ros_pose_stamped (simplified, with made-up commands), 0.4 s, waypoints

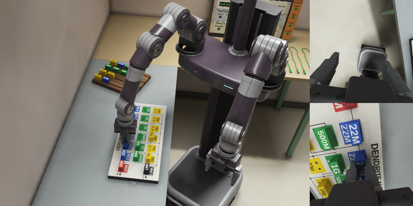R 466 -237 59, -1 0 -100, 52 -86 -1, 18. L 503 242 251, 0 0 -100, 0 -100 0, 94. Base. Camera 1270 464 1270, -61 -42 -67, -60 80 4
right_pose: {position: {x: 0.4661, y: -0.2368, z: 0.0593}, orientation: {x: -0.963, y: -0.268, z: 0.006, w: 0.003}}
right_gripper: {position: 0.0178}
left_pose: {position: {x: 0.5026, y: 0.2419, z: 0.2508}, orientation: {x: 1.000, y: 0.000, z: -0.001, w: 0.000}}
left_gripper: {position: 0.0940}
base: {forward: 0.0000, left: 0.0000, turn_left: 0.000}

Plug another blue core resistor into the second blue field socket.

right_pose: {position: {x: 0.4660, y: -0.2371, z: 0.0502}, orientation: {x: -0.963, y: -0.268, z: 0.005, w: 0.003}}
right_gripper: {position: 0.0000}
left_pose: {position: {x: 0.5024, y: 0.2422, z: 0.2509}, orientation: {x: 1.000, y: 0.000, z: -0.002, w: 0.000}}
